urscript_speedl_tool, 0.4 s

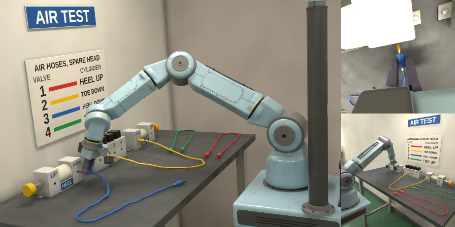R -326 477 1469, -32 94 7, 45 8 89, 13. Base. Camera 1346, -1 20 98, 100 7 0

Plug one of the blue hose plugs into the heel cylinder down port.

speedl(in_tool([0.019, 0.000, 0.008, 0.00, 0.00, 0.00]), a=5)
rq_move(253)
set_base([0.000, 0.000, 0.000])
